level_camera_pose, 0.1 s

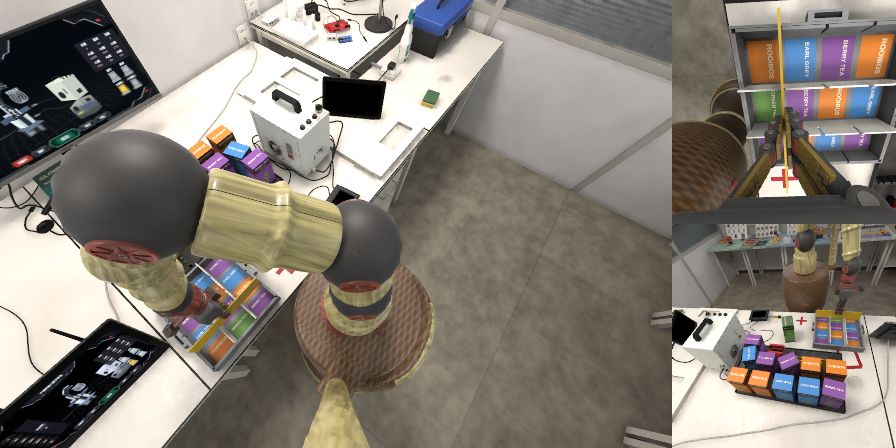R -336 848 126, 2 100 2, -79 0 61, 2. Base. Camera 955, 0 89 45, 100 0 0
R416712281502600502421500561002 B500500500

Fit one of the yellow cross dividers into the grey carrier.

R416713281502600502421500561000
